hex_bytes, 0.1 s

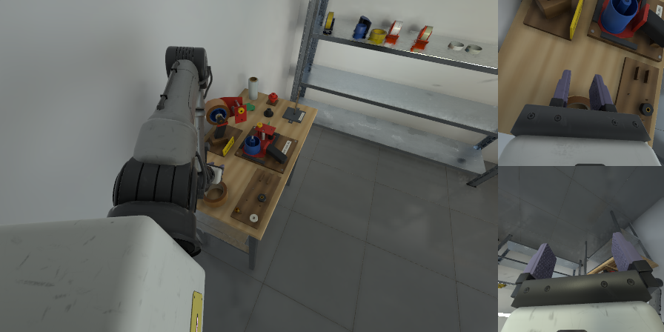R 447 364 -206, 6 99 10, -97 8 -23, 94. L -131 679 476, 22 65 73, 96 0 -29, 33. Base. Head 86 54. Camera 786, 0 81 58, 100 0 0

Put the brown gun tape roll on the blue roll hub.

80080080080080080000077679A78D79E7E2854A4F800800800800800
